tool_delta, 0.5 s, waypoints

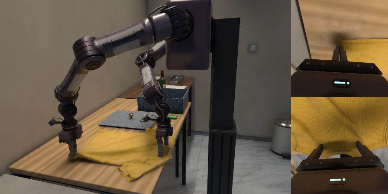R 67 538 967, 0 100 0, 31 0 95, 110. L -352 509 908, 0 100 0, 31 0 95, 3. Base. Camera 1333, -1 27 96, 100 4 0

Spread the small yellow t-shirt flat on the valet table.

R500501501500500500500 L500496517500500500498 B500500500
